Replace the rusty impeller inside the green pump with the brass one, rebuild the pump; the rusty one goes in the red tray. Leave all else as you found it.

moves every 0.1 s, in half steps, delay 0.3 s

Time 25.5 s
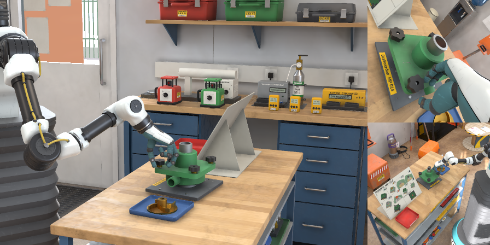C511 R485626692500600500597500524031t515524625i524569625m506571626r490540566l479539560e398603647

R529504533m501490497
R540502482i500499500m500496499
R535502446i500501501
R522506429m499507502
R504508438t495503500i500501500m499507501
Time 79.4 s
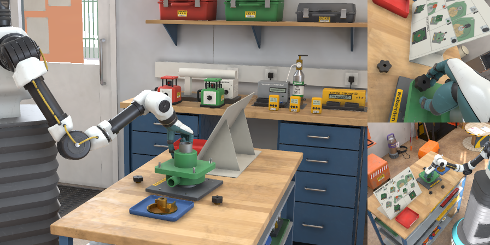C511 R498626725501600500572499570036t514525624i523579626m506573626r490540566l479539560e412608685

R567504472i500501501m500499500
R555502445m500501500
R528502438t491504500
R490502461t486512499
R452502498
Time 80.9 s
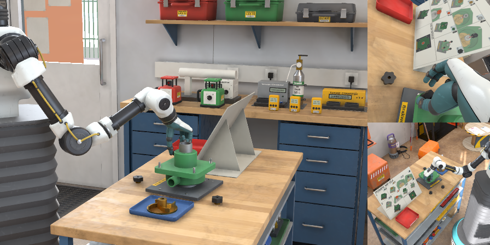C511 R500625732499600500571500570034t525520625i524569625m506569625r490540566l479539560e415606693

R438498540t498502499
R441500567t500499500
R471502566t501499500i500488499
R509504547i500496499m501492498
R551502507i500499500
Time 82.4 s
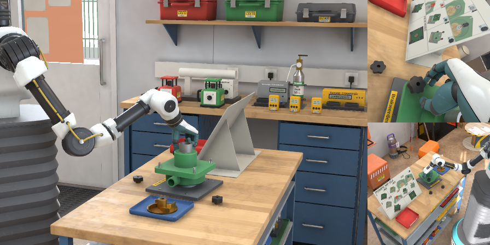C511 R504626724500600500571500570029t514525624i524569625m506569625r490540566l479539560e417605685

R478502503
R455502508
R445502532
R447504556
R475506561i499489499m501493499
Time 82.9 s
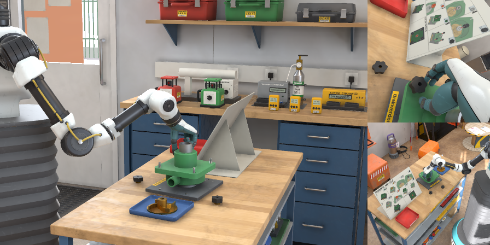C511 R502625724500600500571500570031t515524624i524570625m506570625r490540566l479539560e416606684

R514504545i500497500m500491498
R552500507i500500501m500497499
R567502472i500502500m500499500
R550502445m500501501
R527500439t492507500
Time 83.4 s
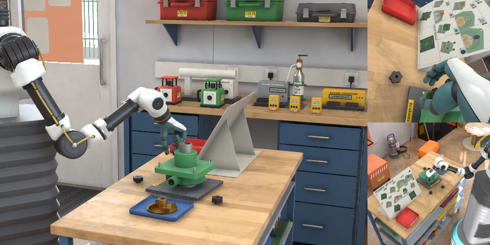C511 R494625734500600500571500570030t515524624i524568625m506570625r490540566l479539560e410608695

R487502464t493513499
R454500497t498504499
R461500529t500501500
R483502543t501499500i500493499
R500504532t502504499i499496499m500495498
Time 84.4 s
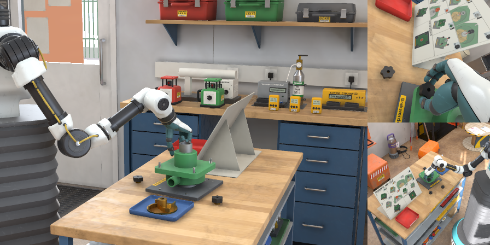C511 R498625728500600500571500570030t514525624i523571625m506570625r490540566l479539559e413607689

R504498508500464500500t504540481i498484495m500476490l500500498
R504496508502460501500t503536484i499487496m501479492r500500497l500500498
R502494507502460501500t501531488i499490497m501483493l500500498
R502492507503460499500t500526491i499493498m501485495r500501497l500501498
R501492509501468498500t500522493i499495499m500487496l500501498
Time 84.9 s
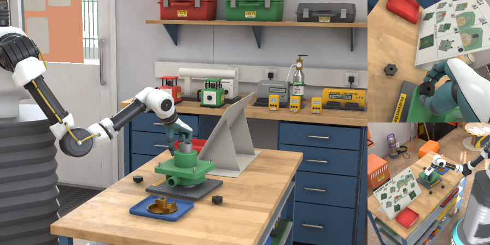C511 R498625728500600499561501579026t516528624i523569624m505569625r490540561l479540555e416606687

Rt500520494i499497499m500488496r500501498
R501496509500494500500t499518495i500498500m501489497l500501499
Rt499517495m501490496r500501499l500501499
Rt500521494i499497499m500489496
R502496507t501524493i499495499m499487495r499501499
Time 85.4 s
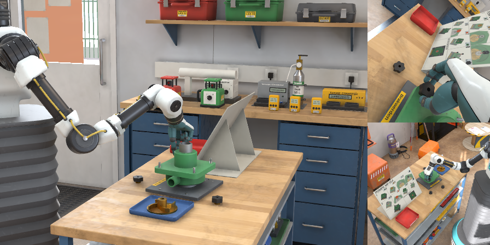C511 R498624728500600500537500593028t515526624i523569624m506569626r490541557l478541552e421602684

R502480507r499501499
R499466510m500487495
R480476516501494498500
R457506521500490500500t500518495i499496499m500487496
R438544526500486500500t500515496i499497499m500488496
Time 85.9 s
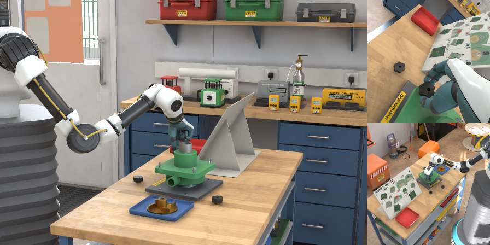C511 R498623728500600500537501593028t514526624i523569625m506570626r490542556l478542551e422602684

R431570529499484502500
R428584531499484502500
R433584530500484500500
R447580524500488500500
R464572517500492500500
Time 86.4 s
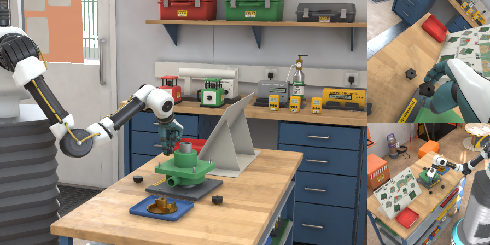C511 R487627733500600500528500596028t514527624i523570625m506571626r490542556l478542551e414607685

R484556509500496500500
R496538505t500511497i500498499m500491497
R501518503t500504499i500499500m500497499
R501508504t500499500i500501500m500501500
Rt500497500i500503500m500503500
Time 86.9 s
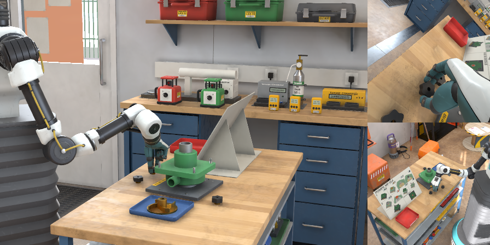C511 R475646737500600500519500598028t514527624i523570625m506571626r490542556l478542551e401613688

Rt500495500i500505500m500505500
Rt500492500i500507501m500506500r500500503l500498504
Rt501494500i500504501m500503499r500499504l500499503
Ri500500501m500500499r500498507l501498506
Ri500498500r500499504l501500503
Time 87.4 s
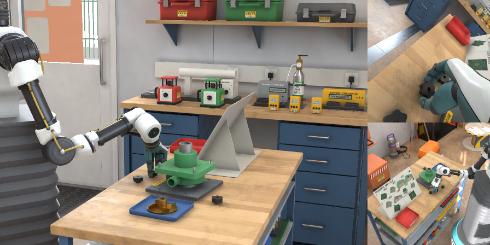C511 R475648737500600500519500598035t514523624i524573625m506574626r490542556l478542551e400613688

Rr500501503l500500503
Rr500500502l500500502
Rr500500502
hold
Rr500500501l501500501
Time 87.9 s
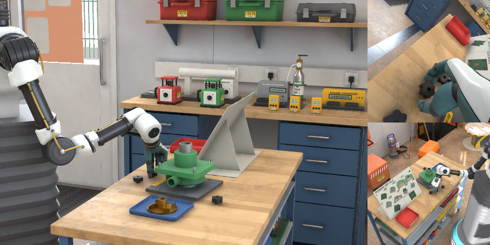C511 R475648737500600500519500598043t515518624i524575625m506576625r490542563l478540557e400613688

R501490503r500499501
R501470503
R507444498500508500500t500490500i500510500m500510500r500499501
R517422489500520500500
R530416474500538500500
R543418462500554500500i500503500
R549428455499564502500
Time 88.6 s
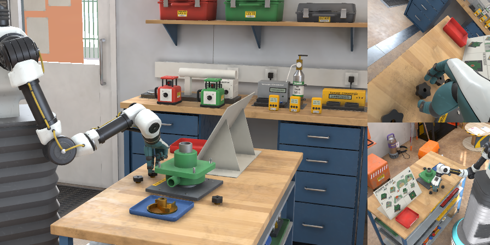C511 R476642737500600500521500598047t515516624i524577625m506578625r490540566l479540559e402613688

R554430453499566502500
R554432453500568500500
R553432455498568499500
R552434454498568499500
R554438453498568499500
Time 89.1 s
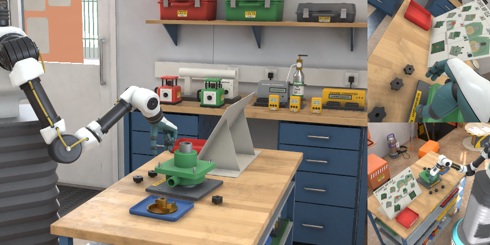C511 R486622726499600500562500578063t515508624i524585626m506586625r490540566l479540559e408610682

R552452454498566499500
R551468456498564499500
R543484462498556499500
R532492473498542499500
R520496486500524500500
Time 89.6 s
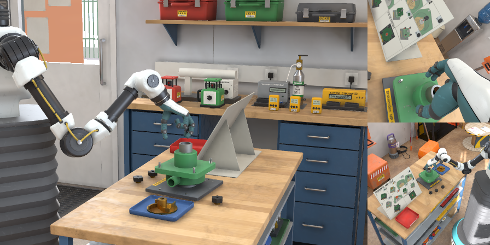C511 R499605713500600501595500530063t515508624i524586626m506586625r490540566l479540559e417605684

R509500499500510500500
hold
hold
hold
hold
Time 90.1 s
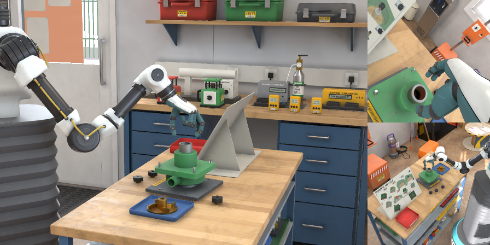C511 R506603706500600501600500498063t515508624i524586626m506586625r490540566l479540559e421602687

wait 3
R502516505
R502532505
R501546504497500501500
R501548504
R501544504
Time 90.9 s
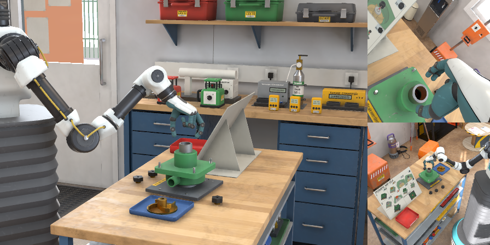C511 R506605706500600500600500498063t515508624i524586626m506586625r490540566l479540559e421602687

R501534504
R501520504
hold
hold
Rt500507500i500495500m500494500
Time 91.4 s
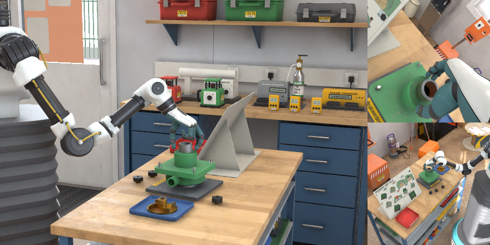C511 R506615706500600500600500498063t515508624i524586626m506586625r490540566l479540559e416606686

Rt500513500i500488500m500488500
Rt500513500m500488500
Rt500511500i500488500m500488500
Rt500508500i500494500m501500500
Rt500504499i500497499m500497499
R501502504t501519495i499490497m500490496r500501498l500500498
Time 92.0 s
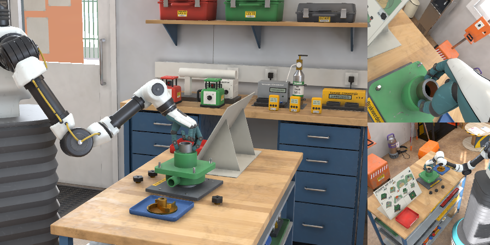C511 R506615706500600500600500498041t515519624i524575626m506576626r490540566l479540559e416606686

Rt502527492i498486496m499485495r500500497
Rl501500497
Rt502527492i498485497m500485496r500500497
Rr500500497l501501498
Rl500500498
Rr500500497l500500498
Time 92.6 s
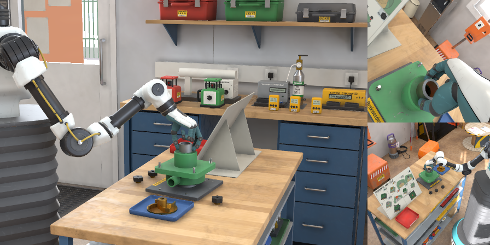C511 R506615706500600500600500498037t515521624i524572625m506574625r490540563l479540557e416606686

hold
Rr500501497l500501498
hold
hold
Rr500501498l500501498
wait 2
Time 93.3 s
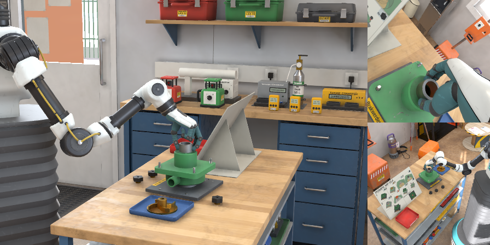C511 R506615706500600500600500498037t515521624i524572625m506574625r490541558l478541552e416606686

R501484503r499502499
R501462503
R502430505t502529491i498484496m499484495
R504404501t503533489i498483495m499482494
R511412474t503536487i498481495m499480493
R521438444t503538485i498480494m500480492
R531474415
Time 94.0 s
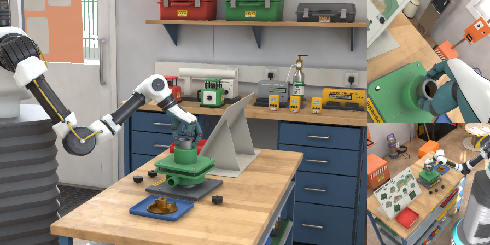C511 R506609706499600500600501498037t515521624i524572626m506574626r490543556l478542551e419604687

R537496405
R537510403
R536514407
R536516407
R537520405t503536487i497481495
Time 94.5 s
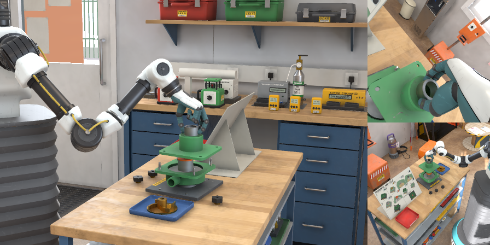C511 R511597690500600500600500498036t515521624i524572625m506574626r490543556l478542551e427595668

R537522405
R536528407
R532538412t503535488i498482495m500481493
R531546415
R530554417498502499500t503534488m500482493
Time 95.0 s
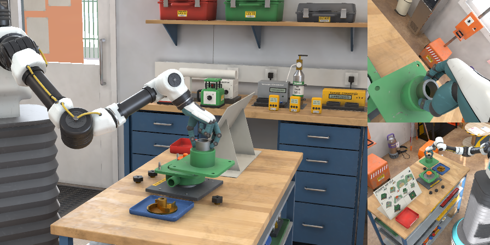C511 R520603665499600500600501498036t515521624i524572626m506574626r490543556l478542551e424583643

R530558419
R528562425
R525564432t503533489i498483496
R517562451
R507558473m499483494
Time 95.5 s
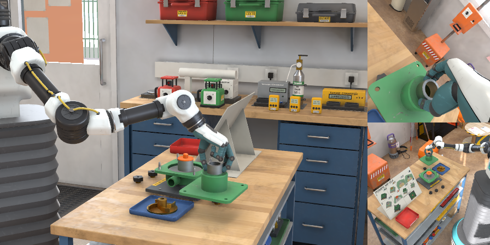C511 R528616642499600500600501498036t515521624i524572626m506574626r490543556l478542551e424578637

R501542492t503532489i497484495
R497532503t502524494i498488497m500487496
R496514507t500508499i500496499m500495499
Rt500499500i501501500m501501500
Rt500497500i500503500m500503500
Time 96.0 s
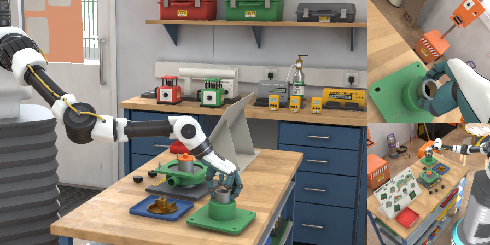C511 R533633629500600500600500497036t515521624i524571626m506574626r490543556l478542551e428580644

Rt500496500i500505500m500505500
Rt500485499i499515499m500516499r500498504l500498504
Rt500488499i499512499m500513499r500499504l500499503
Rt500493500i499508500m500505500r500498507l501498506
Ri500501500m500498500l501500503
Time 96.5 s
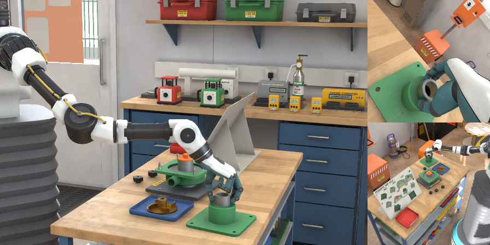C511 R533634630500600499600500497043t515517625i524575626m506577626r490543556l478542551e429581646

Rr500500504l500500503
Rt500501500r500500502l500500502
Rr500500502
hold
Rr500500502l501500501
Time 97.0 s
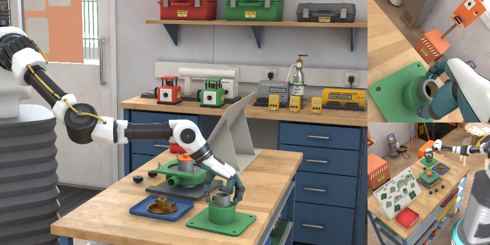C511 R533635630500600499600500497064t515507624i524586625m506586625r490541564l478540557e429581646

hold
hold
R495496502l500499501
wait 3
R496474505
R497450509t500496500i500504500m500504500
